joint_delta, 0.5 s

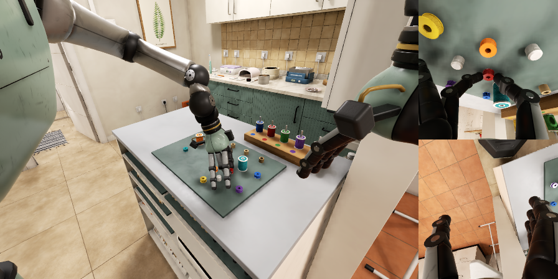R joints 121 40 -119 123 -71 16 80, 446 -190 245, 0 0 -100, 0 100 0, 126, tips 0 -75 145, 23 74 147, 0 74 147, -23 74 147. L joints 65 54 -93 114 -51 -26 2, 475 175 28, 25 -25 -94, 71 71 0, 16, tips 0 18 145, 23 -98 133, 0 -16 146, -23 -98 133. Torso joints 864. Base. Camera 211 -253 422, 36 79 -49, 90 -44 -5

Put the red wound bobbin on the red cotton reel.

R500500500501500500500500 L537514525538438522549484t500495498i500511508m500506498r500512508 B500500500
